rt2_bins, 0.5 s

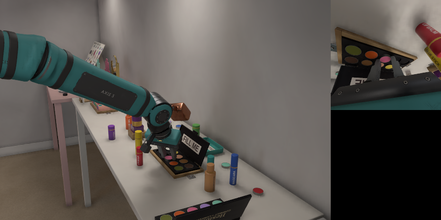R 735 34 30, 44 18 -88, -38 92 0, 29. Camera 79 -654 492, 65 70 -30, 73 -68 0

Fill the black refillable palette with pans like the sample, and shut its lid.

0 128 129 138 127 128 129 153
